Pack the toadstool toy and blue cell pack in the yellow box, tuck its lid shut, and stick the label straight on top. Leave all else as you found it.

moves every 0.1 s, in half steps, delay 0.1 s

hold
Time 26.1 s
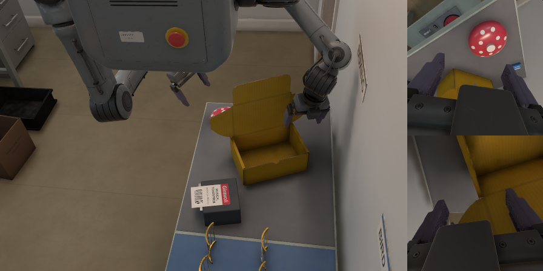C545 R557745505487595527401491486094e535639542 L474744546535593497572475565094e422685474

hold
Le485504514
Le474506523
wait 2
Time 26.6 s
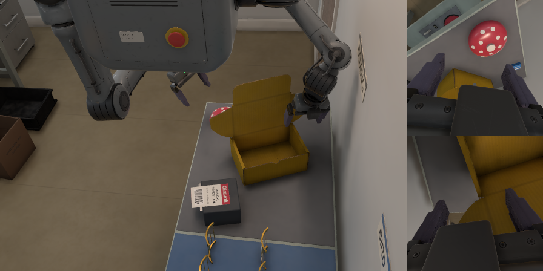C545 R557745505487595527401491486094e535639542 L474744546535594497572475565094e419686477

hold
hold
hold
B500501498
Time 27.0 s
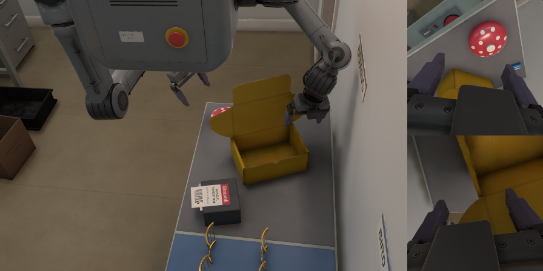C545 R557745505487595527401491486094e535639542 L474744546535593497572475565094e419686477

B500502493
B501505486
B502507478
B502510471
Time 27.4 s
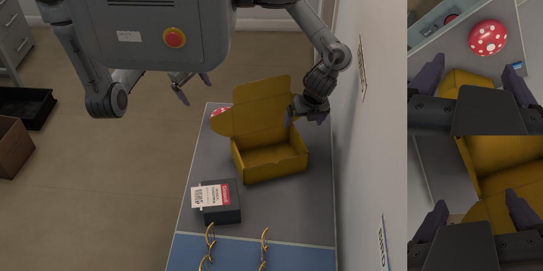C545 R557745503488595527401491489094e536639541 L475744546535593496574475563094e418686478

B502512464
B503515457
B504517451
B504519445
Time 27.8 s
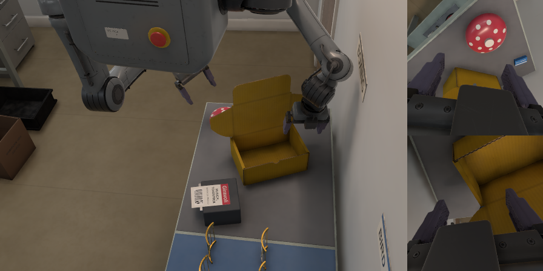C545 R555745494491595529400491500094e539639535 L479744546534593491581475554094e415686485

B505520439
B505522434
B506523431
B506525427
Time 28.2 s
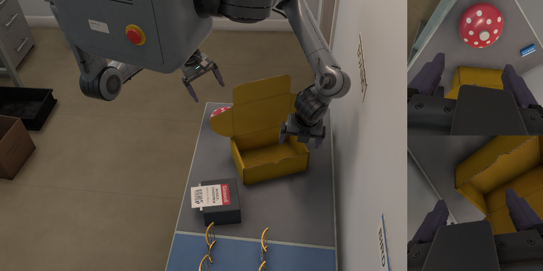C545 R551745483496595530402491517094e542639524 L484744547533594486588475540094e411686499

B506526423
B507526420
B507527419
B507528418
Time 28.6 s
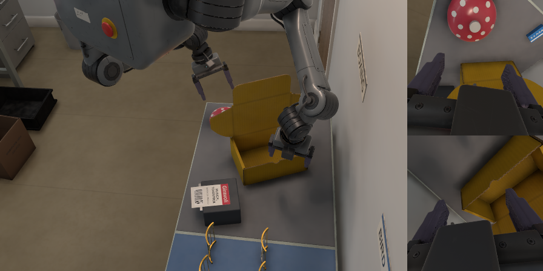C545 R541745466504595530410491542094e543639511 L493744546528594478596475515094e410686516

B507528418
B507527418
B507527418
B507527420
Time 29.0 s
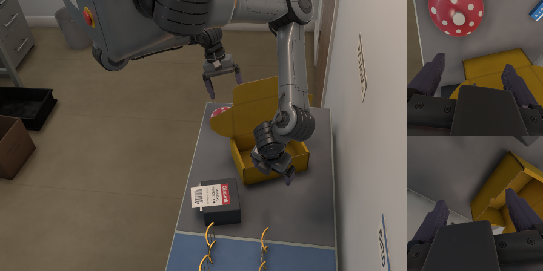C545 R529745455510595528421491561094e541639496 L500744543522594472597475494094e413686534

B506526423
B506525426
B506524429
B506522433
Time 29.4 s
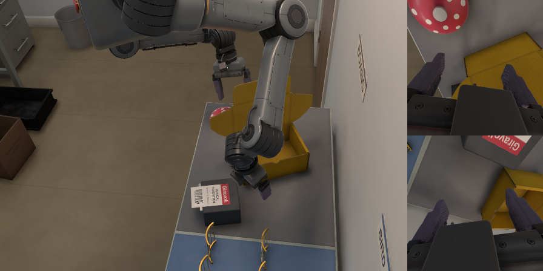C545 R512745445517595524440491579094e535639483 L508744537514594467592475468094e420686551

B505520438
B504519443
B504517449
B503515456
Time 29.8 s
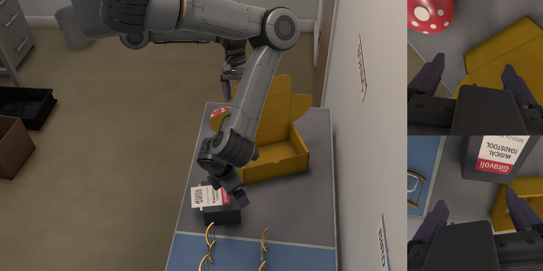C545 R499745441522595521456491589094e528639473 L512744532508594465584475452094e429686562

B502513462
B502511469
B502508476
B501505484
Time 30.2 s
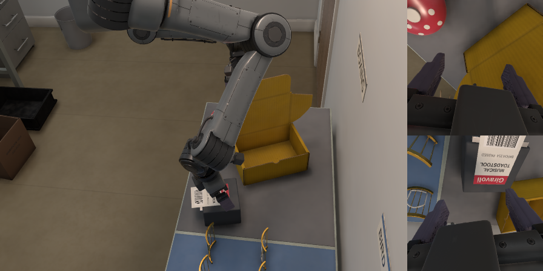C545 R491745440524595518466491593094e523639469 L514744529504594465578475443094e435686568

B501503491
hold
hold
hold
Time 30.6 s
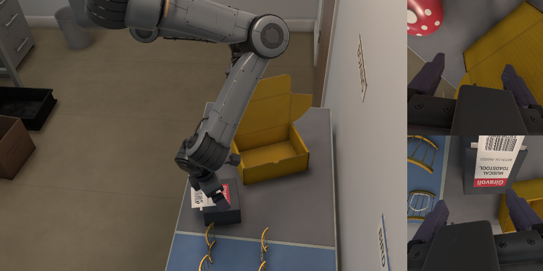C545 R490745439524595518468491594094e522639467 L515744529503594465577475441094e437686570

hold
hold
R495490477503512512500 L501500521501510490495
R487480449506524525497 L500500545502520477486
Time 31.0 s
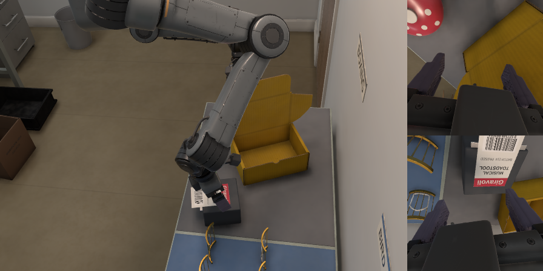C545 R490745439524595518468491594094e522639467 L514744529503593465577475441094e437686570

R480470427507536538500 L502498570502528466500
R473458413507544548495 L501498584504536457477
R464444402502546556500 L503496598508540452500
R453432400495544560500 L504494604511540450477
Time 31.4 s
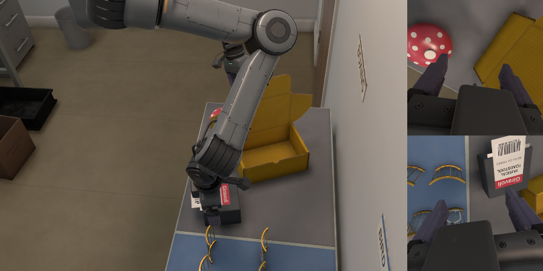C545 R485737422498598519502481598089e525633459 L515744545521591465551460424077e429685595

R446424404486538561500 L506492607514540451500
R441420407478530563497 L507490609518540451490
R438418409473522562500 L507490609521538451500
R434416411467514561500 L507488609524534452500
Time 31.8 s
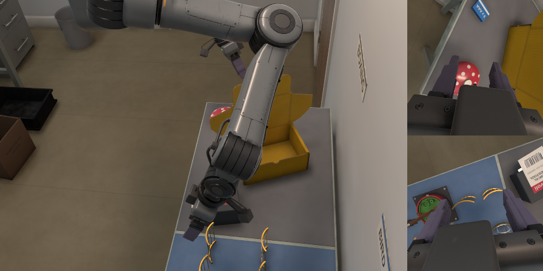C545 R475722403464592514531498595086e527627454 L515742566540585466515458411051e418672623

R434414411464506558500 L509486608527532452500
R437412407461500558497 L508486606528532454500
R440410405459492559500 L506484596527528460500
R444408403457486560500 L506484581525522465500
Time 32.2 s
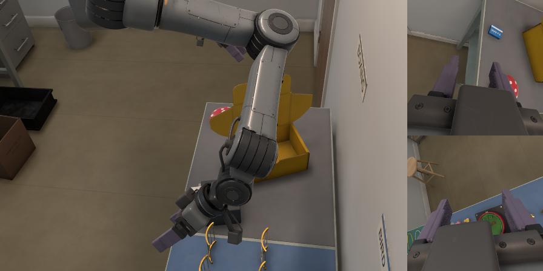C545 R460701380425565492528543586083e525631455 L517739592562572469475481405051e410657637

R450406402459478562500 L503488562521514473500
R460404400460470563497 L502492541514510481500
R474406403461464565500 L501496521
R488410410465460567500 L502500506503500498500
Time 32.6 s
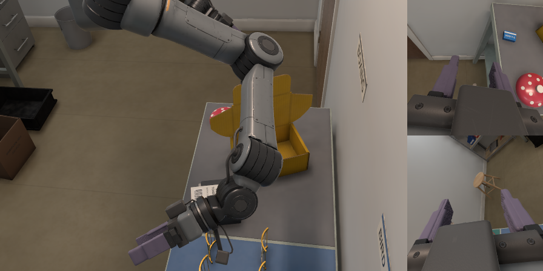C545 R450679358409519463487572568080e518647459 L517736604571565472463500407051e407650641

R504418417470456569500
R518428427472454568497 L499500498500500500500
R533440444474452568500
R545452459479452568500
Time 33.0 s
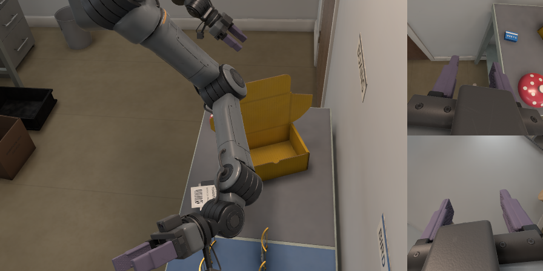C545 R452663343425471441441569542077e497670462 L517736604571564472463500407051e406650641

R556466476480452569500
R563480491482450568497
R569496511483448567500
R571510531483446567500
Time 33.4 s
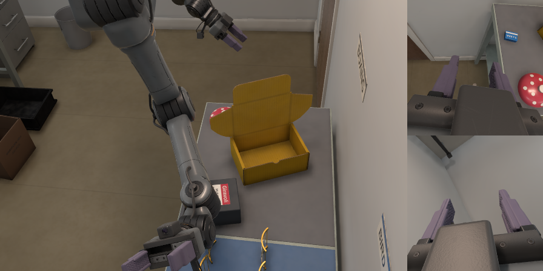C545 R466654338481431431404528498074e465685464 L517736604571565472463500407051e407650642

R573524551486444563500
R574536569487442562497
R572550587490438559500
R567560599493436556500
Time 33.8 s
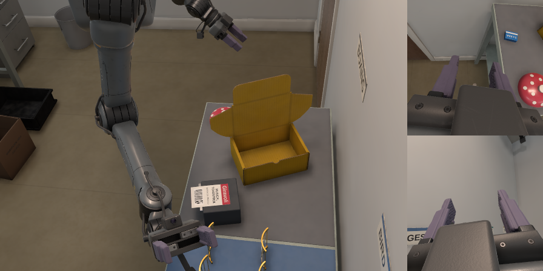C545 R483660351542428444412482457071e428685463 L517736604571565472463500407051e407650642

R564564609495434553500
R560566614499434548497
R556568618502436544500e408436437
R553568618505436542500
